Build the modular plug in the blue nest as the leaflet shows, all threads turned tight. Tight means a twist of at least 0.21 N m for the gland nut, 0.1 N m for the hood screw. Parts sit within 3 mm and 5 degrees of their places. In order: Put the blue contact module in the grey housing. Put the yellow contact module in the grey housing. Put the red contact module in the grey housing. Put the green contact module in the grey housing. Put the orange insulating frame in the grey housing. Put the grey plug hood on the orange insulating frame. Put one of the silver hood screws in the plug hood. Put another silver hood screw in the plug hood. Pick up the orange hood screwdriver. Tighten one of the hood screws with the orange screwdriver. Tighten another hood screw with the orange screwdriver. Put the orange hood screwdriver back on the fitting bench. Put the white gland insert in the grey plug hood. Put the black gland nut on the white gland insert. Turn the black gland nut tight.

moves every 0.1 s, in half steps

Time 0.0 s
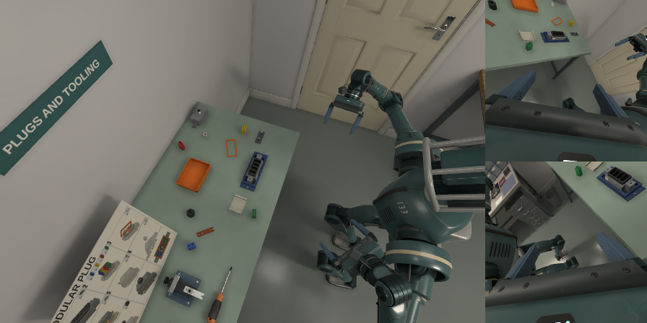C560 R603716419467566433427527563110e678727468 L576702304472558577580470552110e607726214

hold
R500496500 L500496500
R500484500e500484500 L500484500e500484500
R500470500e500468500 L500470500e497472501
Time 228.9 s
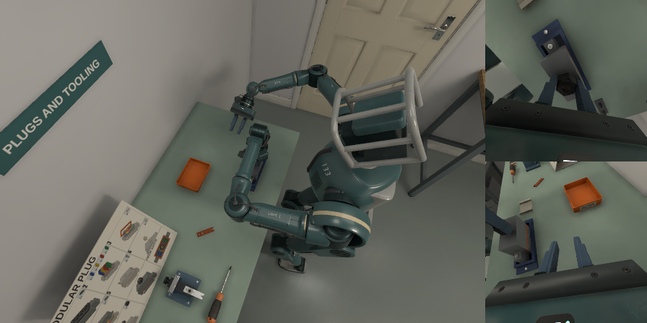C560 R492747436461558428412500548030e587704484 L519753398500600501455500589032e500706325

L500502500500500500466
hold
hold
L500502500500524500500
L500502500500568500500
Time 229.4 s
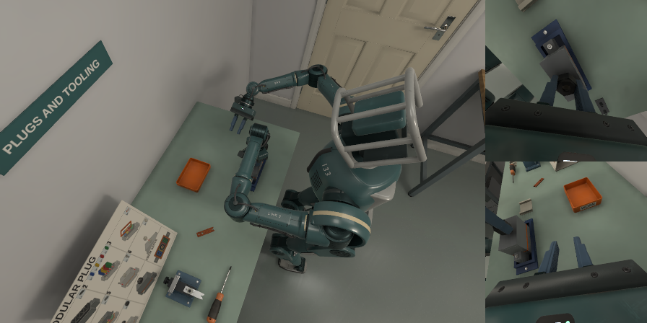C560 R492747436461558428412500548030e587704484 L519753398500600501461500592031e500706325

L500502500500598500500
L500502500500606500500
L500502500500608500500
L500502500500608500500
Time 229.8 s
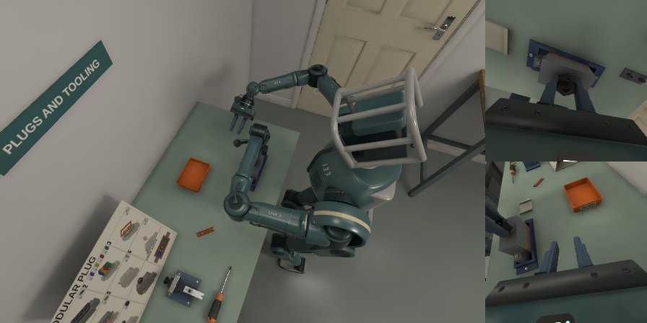C560 R492747436461558428412500548030e587704484 L519753398500600501535499594031e499703325

L500502500500608500500
L500502500500610500500
L500502500500610500500
L500502500500608500500
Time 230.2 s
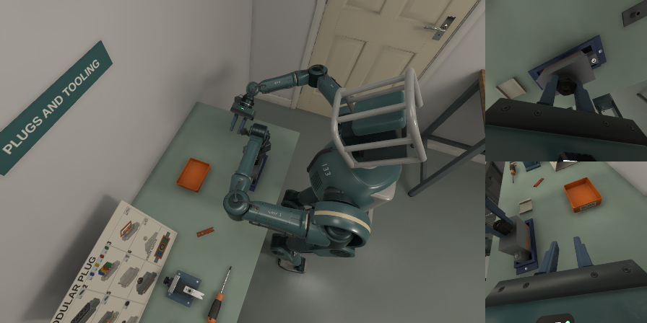C560 R492747436461558428412500548030e587704484 L519753398500600501592499539031e499701325

L500502500500608500500
L500502500500608500500
L500502500500610500500
L498502499500610500500
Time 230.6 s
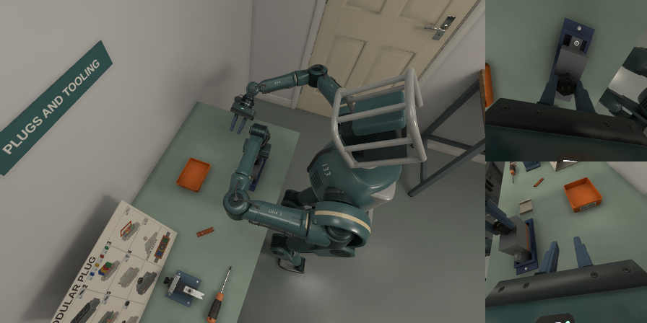C560 R492747436461558428412500548030e587704484 L519753398501600501592500461031e499699325

L498502499498608499500
L498502499498608499500
L500502500500608500500
L500502500500608500500
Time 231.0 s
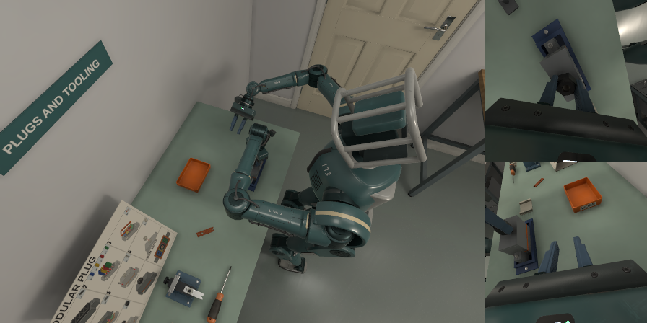C560 R492747436461558428412500548030e587704484 L519753398501600501536501407031e498697324

L500502500498610499500
L500502500500610500500
L500502500500608500500
L500502500500608500500
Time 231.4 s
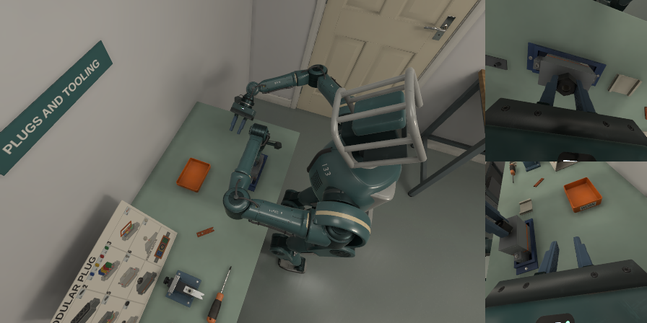C560 R492747436461558428412500548030e587704484 L519753398501600501458501409031e498696325

L500502500500608500500
L500502500500610500500
L500502500500610500500
L500502500500608500500
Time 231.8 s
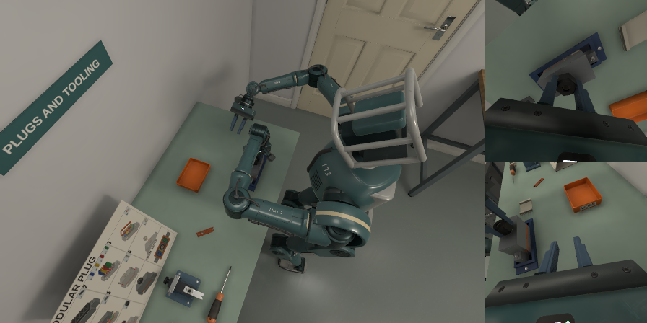C560 R492747436461558428412500548030e587704484 L519753398501600501405501468031e498695325

L500502500500584500500
L500502500500542500500
hold
hold
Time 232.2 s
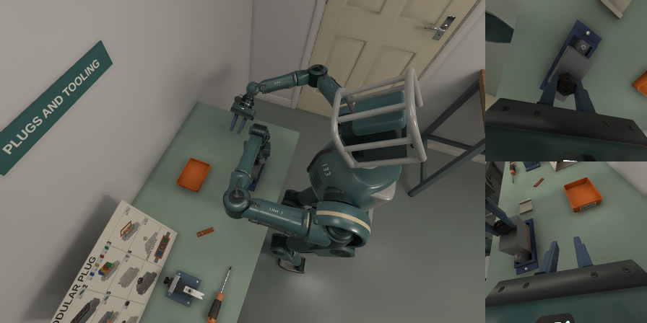C560 R492747436461558428412500548030e587704484 L519753398501600501400501506031e498695325

L500502500500500500513
hold
hold
hold
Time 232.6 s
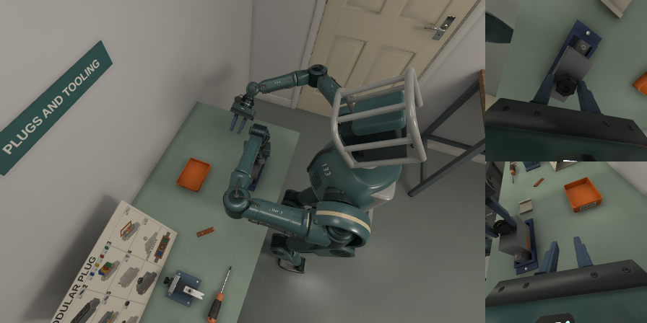C560 R492747436461558428412500548030e587704484 L519754398501600500400501506044e498695325

L500498500500492500500
L500498500500456500500
L500500500500414500500
L500500500500394500500
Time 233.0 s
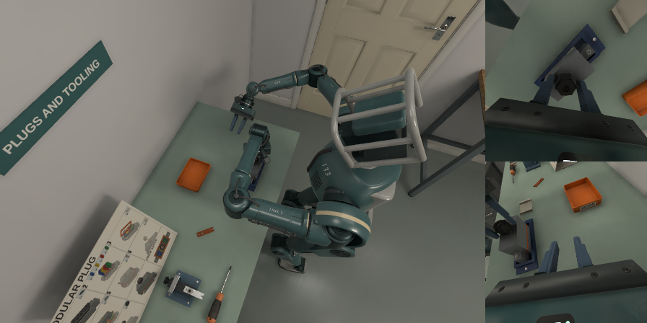C560 R492747436461558428412500548030e587704484 L519754398501600501403501474044e498695325

L500500500500392500500
L502500501500392500500
L502500501500392500500
L499500502500392500500
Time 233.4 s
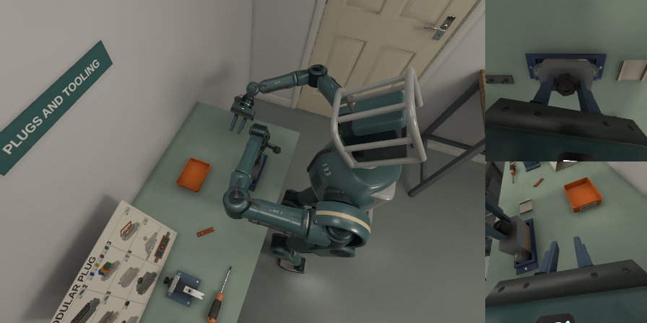C560 R492747436461558428412500548030e587704484 L519754398501600500452501412044e498696325

L499500502500392500500
L500500500500392500500
L500500500500390500500
L500500500500390500500
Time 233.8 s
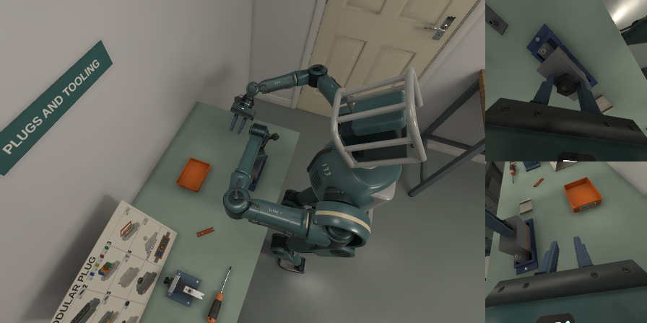C560 R492747436461558428412500548030e587704484 L519754398501600501530500405044e498697325

L498500499500392500500
L498500499500392500500e501514498
L500500500500392500500
L502500501500392500500
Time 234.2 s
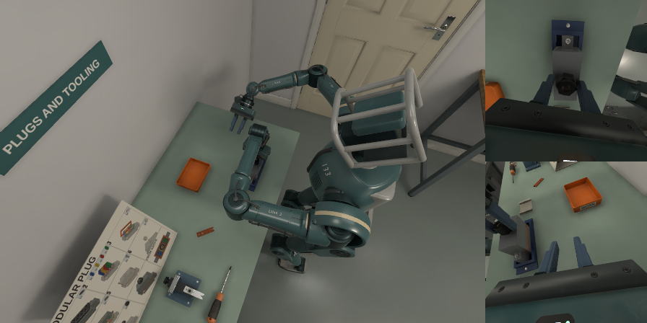C560 R492747436461558428412500548030e587704484 L519754398501600501589499455044e499699324

L500500500499392502500
L500500500499392502500
L500500500500390500500
L500500500500390500500
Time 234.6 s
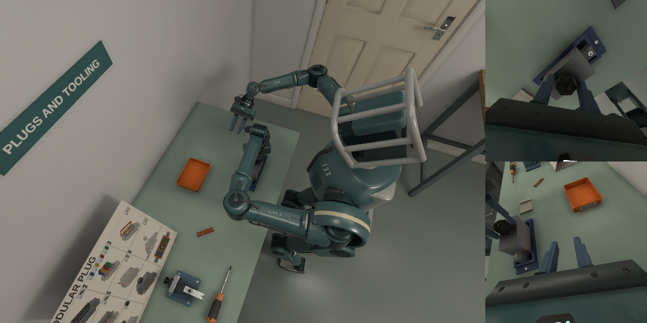C560 R492747436461558428412500548030e587704484 L519753398500600501594499533044e499700325

L500500500500392500500
L500500500500392500500
L500500500500392500500
L501500498500392500500
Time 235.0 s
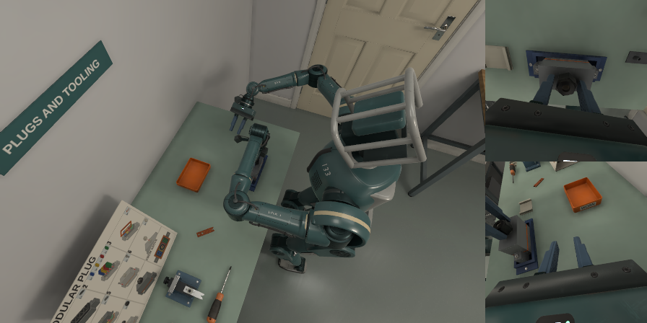C560 R492747436461558428412500548030e587704484 L519753398501600501541499591044e499702325

L501500498500392500500e504520501
L500500500500392500500
L500502500500398500500
L500500500500436500500
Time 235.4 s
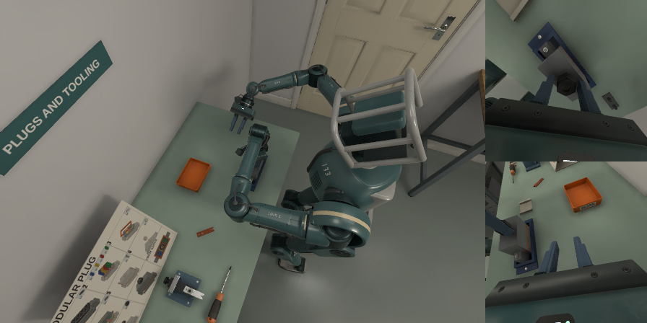C560 R492747436461558428412500548030e587704484 L519754398501600501465499594044e500706324

L500500500500476500500
hold
hold
L500500500499502502460
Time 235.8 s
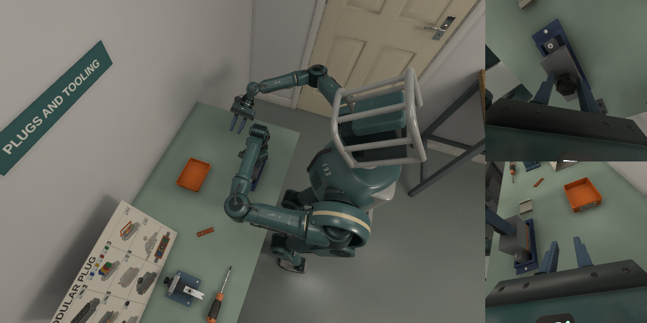C560 R492747436461558428412500548030e587704484 L519754398501600501455499589044e500706324

L500500500499500502460
L500500500500500500460
L500500500500500500467
hold
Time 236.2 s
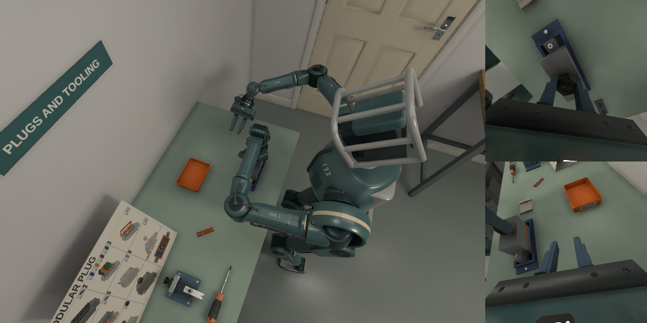C560 R492747436461558428412500548030e587704484 L519754398500600501455499589031e500706325

hold
L500500500500508500500
L500500500500544500500
L500500500498584499500
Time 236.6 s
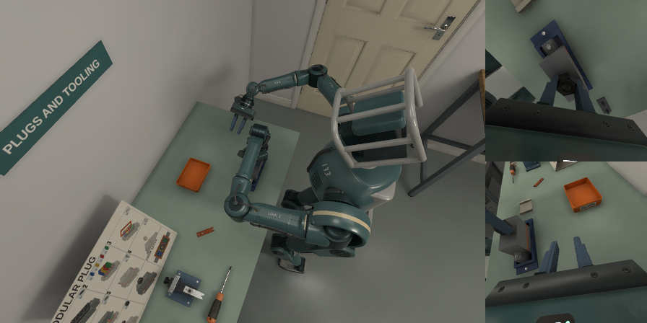C560 R492747436461558428412500548030e587704484 L519754398500600501467499594031e500706325

L500500500498604499500
L500500500498608499500
L500500500500608500500
L500500500498608499500
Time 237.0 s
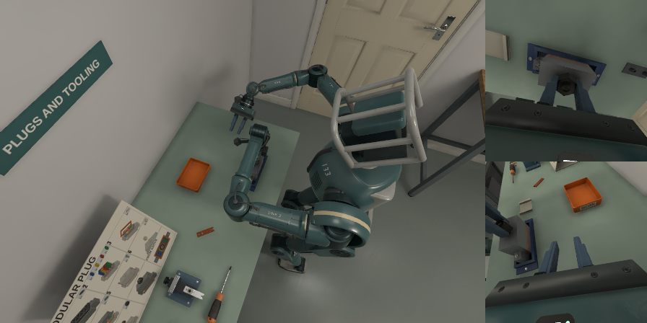C560 R492747436461558428412500548030e587704484 L519754398500600501534499594031e499703324

L500500500498608499500
L500500500498608499500
L500500500500608500500
L500500500500608500500
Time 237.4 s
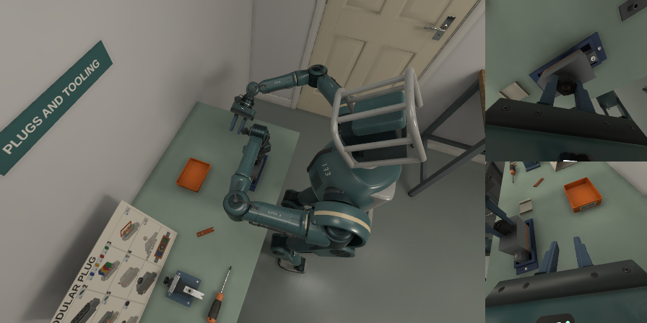C560 R492747436461558428412500548030e587704484 L519754398501600501595499532031e499701324

L500500500498608499500
L500500500498608499500
L500500500499608502500
L500500500499608502500
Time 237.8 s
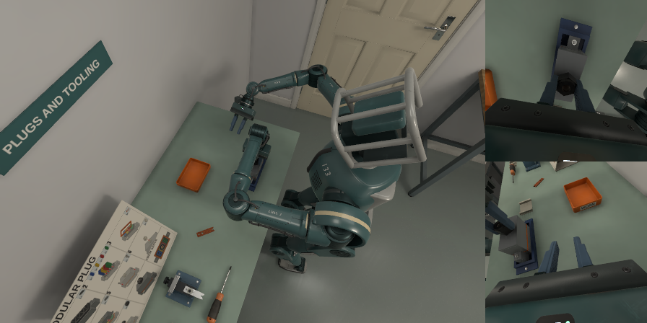C560 R492747436461558428412500548030e587704484 L519754398501600501589500454031e498699324

L500500500498608499500
L500500500498608499500
L500500500499608502500
L500500500499608502500
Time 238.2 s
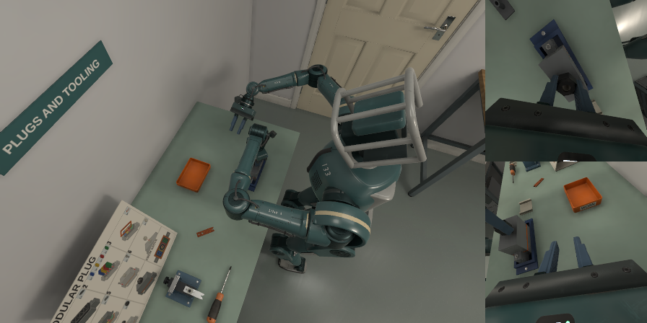C560 R492747436461558428412500548030e587704484 L519754398501600501530500404031e498698324

L500500500500608500500
L500500500500608500500
L500500500500608500500
L500500500500608500500
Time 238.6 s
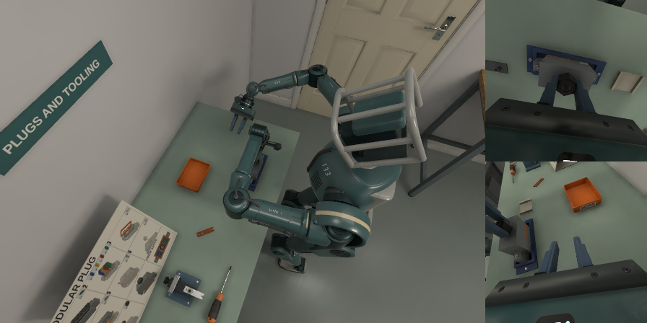C560 R492747436461558428412500548030e587704484 L519754398501600500452501412031e498696325

L500500500500608500500
L500500500500600500500
L500500500500564500500
L500500500500526500500
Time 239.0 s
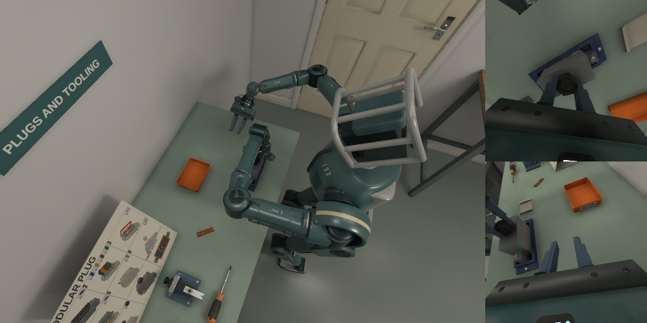C560 R492747436461558428412500548030e587704484 L519754398501600500409501459031e498695325

hold
hold
L501500498500504500529
hold
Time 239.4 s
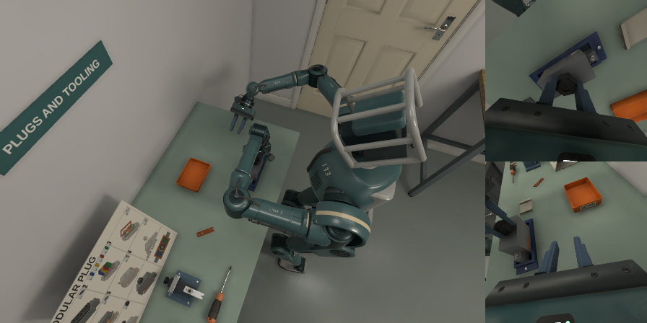C560 R492747436461558428412500548030e587704484 L519754398501600500408501461033e498695325

hold
hold
hold
hold
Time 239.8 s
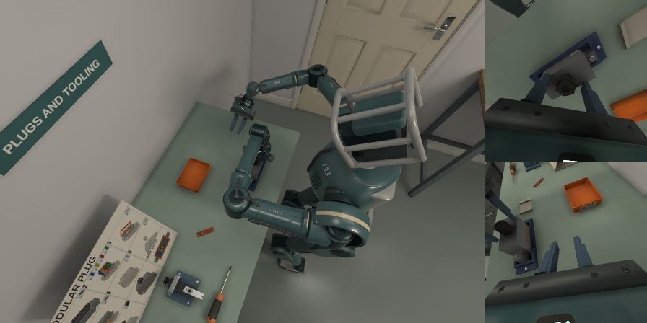C560 R492747436461558428412500548030e587704484 L519754398501600500408501462060e498695325

L500496500
L500470500
L500444500502500501500
L500434494513500500500
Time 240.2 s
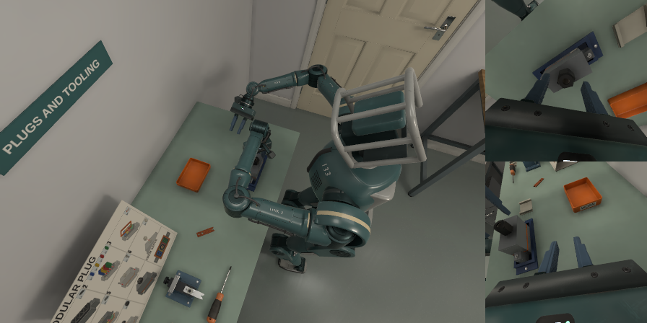C560 R492747436461558428412500548030e587704484 L519746398500600502408501462060e498692324

L501442484524500497500
L499458478533500496500
L499474477535500495500
L497480476537500495500
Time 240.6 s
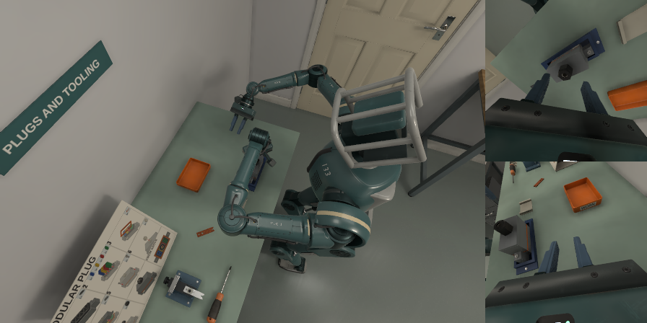C560 R492747436461558428412500548030e587704484 L518737393503597526408513463060e495692309

L497480476537500497500
L500480475537502497500
L500478475535502495500
L498476474535500495500
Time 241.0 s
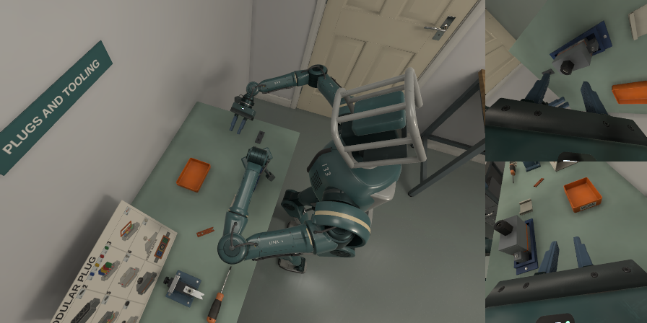C560 R492747436461558428412500548030e587704484 L518732388506586551408525469060e496698290

L497476476537500497500
L497478476537500497500
L497478476535500497500
L498482480528500497500
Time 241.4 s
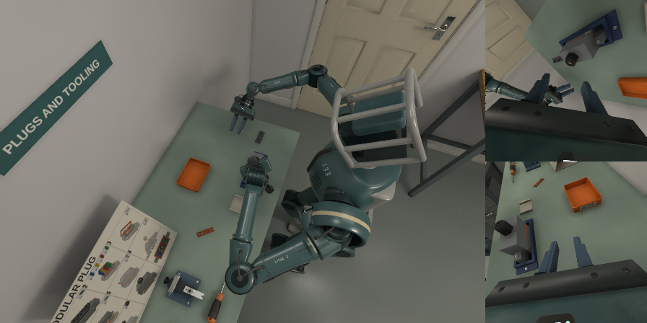C560 R492747436461558428412500548030e587704484 L517727382507569572409534476060e502704271

L501486485522500497500
L500492494
hold
hold
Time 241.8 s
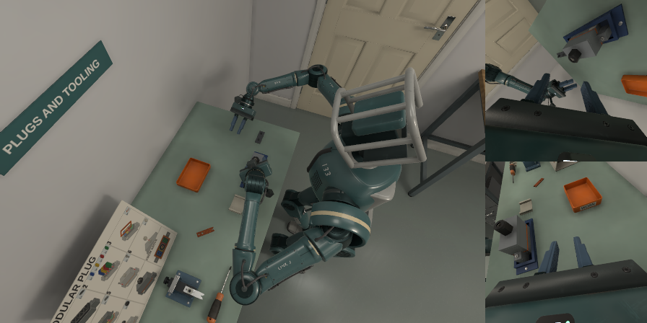C560 R492747436461558428412500548030e587704484 L517726381508564576409536479060e506705265

hold
hold
hold
hold
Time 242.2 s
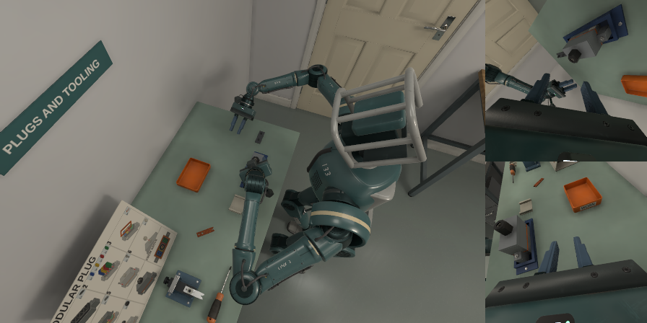C560 R492747436461558428412500548030e587704484 L517726381508564576409536479060e506705265

hold
hold
hold
hold
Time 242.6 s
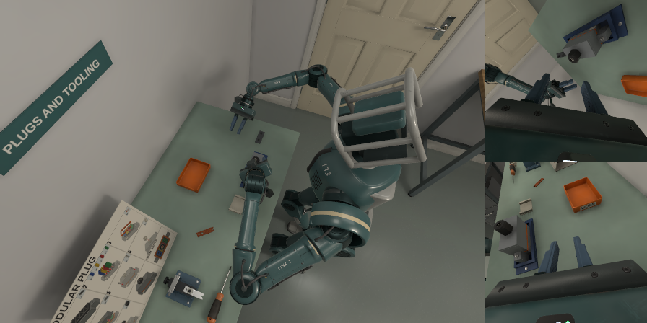C560 R492747436461558428412500548030e587704484 L517726381508564576409536479060e506705265

done
